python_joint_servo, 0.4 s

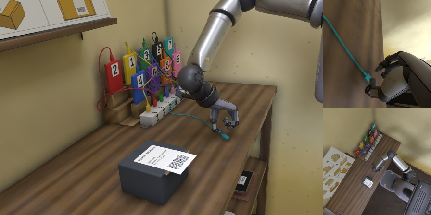R joints 105 22 46 106 117 83 12, 340 -95 18, -14 11 -98, -61 -79 0, 8, tips 15 24 90, 15 54 91, 6 37 63, -8 34 55. Torso joints 757. Base. Camera 124 653 419, 45 -81 -38, -88 -46 -8
arm.servo_j([1.830, 0.377, 0.810, 1.845, 2.049, 1.442, 0.209])
arm.gripper.move(0.008)
arm.move_thumb(0.015, 0.024, 0.090)
arm.move_index(0.015, 0.054, 0.091)
arm.move_middle(0.006, 0.037, 0.063)
arm.move_ring(-0.008, 0.034, 0.055)
torso.move(0.757)
base.move(0.000, 0.000, 0.000)

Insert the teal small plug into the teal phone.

arm.servo_j([1.798, 0.364, 0.799, 1.820, 2.031, 1.424, 0.205])
arm.move_ring(-0.008, 0.033, 0.055)
base.move(0.000, 0.000, -0.001)
